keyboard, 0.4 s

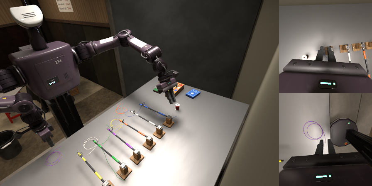R -538 639 511, 0 100 0, -76 0 65, 14. L 141 540 677, 29 86 -43, -79 -3 -61, 14. Base. Camera 1545, -5 57 82, 100 9 0

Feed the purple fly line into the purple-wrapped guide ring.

R> d5 f23 w7 e1
